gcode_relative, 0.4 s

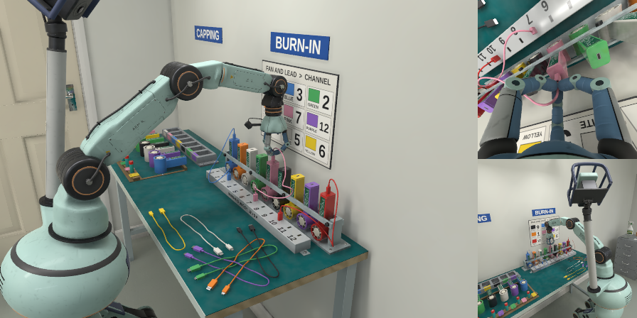R 612 40 188, 1 -4 -100, 86 50 -2, 1, tips 0 -8 132, 8 5 133, -6 4 132. Base. Camera -127 -1037 683, 45 81 -37, 87 -49 -1

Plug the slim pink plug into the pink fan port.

G91 G1 X0.5 Y-0.8 Z-1.8 A0.0 B0.0 C0.0 S0.4
